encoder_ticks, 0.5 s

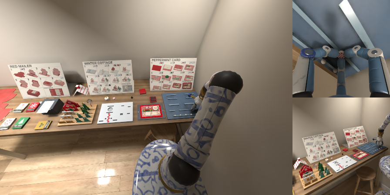R joints 38 44 0 93 0 43 32, 465 -307 18, 0 1 -100, 35 -94 0, 13, tips 0 -14 132, 13 8 132, -12 7 132. Torso joints 505. Base. Head -5 49. Camera 18 144 726, 65 -6 -76, -9 -100 0
2476,2552,2052,3102,2051,2539,2410,13,0,-14,132,13,8,132,-12,7,132,505,0,0,2048,1992,2607

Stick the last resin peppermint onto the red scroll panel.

2395,2476,2043,3187,2049,2526,2485,0,0,-9,130,7,4,128,-5,3,128,505,0,0,2048,1992,2607
